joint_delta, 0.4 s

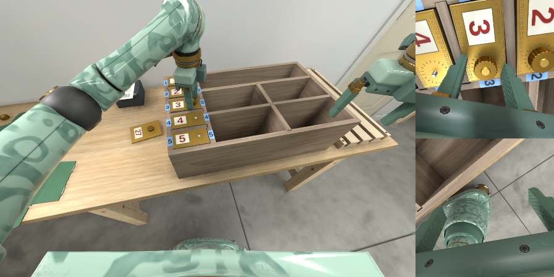R joints 100 74 -71 114 -132 135 3, 427 -373 237, 0 1 -100, -21 -98 -1, 110. L joints 86 10 -60 79 129 -148 -160, 550 50 182, 0 -1 -100, 98 -19 0, 45. Torso joints 261. Base. Head 0 54. Camera 172 0 499, 58 0 -81, 0 -100 0

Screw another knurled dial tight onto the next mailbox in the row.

R500500500500500500500500 L525504488499529499510501 B500500500
